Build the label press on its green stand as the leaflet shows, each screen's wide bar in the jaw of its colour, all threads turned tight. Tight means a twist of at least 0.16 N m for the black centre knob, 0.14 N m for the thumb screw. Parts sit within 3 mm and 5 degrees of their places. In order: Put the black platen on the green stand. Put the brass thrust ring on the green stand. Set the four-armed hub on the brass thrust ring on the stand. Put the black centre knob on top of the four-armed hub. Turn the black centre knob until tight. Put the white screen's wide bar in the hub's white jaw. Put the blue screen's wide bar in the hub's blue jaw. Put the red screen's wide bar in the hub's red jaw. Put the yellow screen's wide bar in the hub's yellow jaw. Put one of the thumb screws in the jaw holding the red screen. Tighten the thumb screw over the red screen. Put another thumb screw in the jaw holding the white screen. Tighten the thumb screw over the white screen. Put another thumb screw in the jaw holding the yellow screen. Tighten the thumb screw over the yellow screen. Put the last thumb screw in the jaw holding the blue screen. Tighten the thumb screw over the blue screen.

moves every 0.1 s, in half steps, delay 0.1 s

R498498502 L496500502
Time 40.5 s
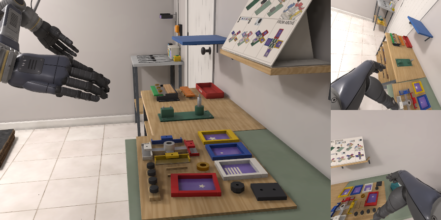C518 R455539415539564566592477468096t515488623i521606624m504606625r487607622l472604602e383584374 L412534555582556487512460409096t515512623i521394624m504394625r487393622l472396602e388534473

Rm500498500
Ri498500500m500481499r500489501l500498501
Ri496500500m500456485r500458494l502476507
Ri495500500m502445462r502437467l506446496
Rm502459456r503449447l507439468
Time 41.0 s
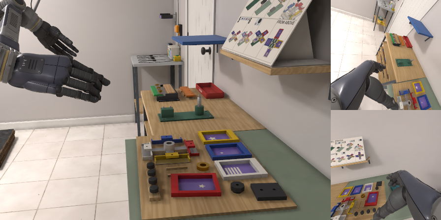C518 R455539415539564566592477468080t515488623i517606624m504561609r488563614l474577609e383584374 L412534556582556487513460409096t515512623i521394624m504394625r487393622l472396602e388534473

Ri498500500m502482469r502477457l505461455
Rl501489465
Rm500499494r500500496l500500486
Rm500500495r500500498l500502495
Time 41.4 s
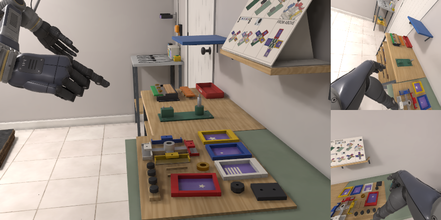C518 R455539415539564566592477468071t515488623i516605624m506543578r490540571l478538563e383584374 L412534555582556487513460409096t515512623i521394624m504394625r487393622l472396602e388534473

Rr500500498l500501497 Lm500502500
Rr500500498 Li498500500m500519499r500511501l500502501
Rr500500498l501500498 Li496500500m500544486r500542494l502524507
Rr500500498 Li495500500m502555462r502563467l506554496
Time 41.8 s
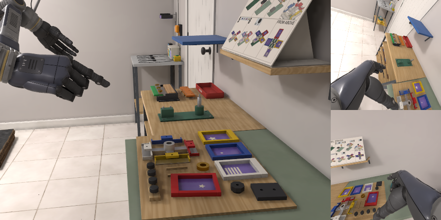C518 R455539415539564566592477468072t515488623i515605624m506543574r490540568l478539560e383584374 L412534556582556487513460409092t515512623i519394624m504416623r487410622l472402605e388534473

Lm502541456r503551448l507561468
Rr500501499 Li498500500m502518468l504537454
Rr500501499 Ll502511463
Lm500501494l500500484
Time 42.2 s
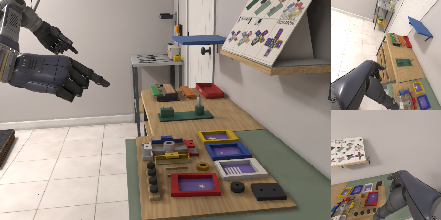C518 R455539415539564566592477468072t515488623i515605624m506543574r490540567l479539560e383584374 L412534555582556487513460409072t515512623i516395624m506457579r490461571l478461565e388534473

Lm500500496r500499495l501500495
Ll500500498e514512512
Lr500500498e536532532
L498500502r500500499e546540545
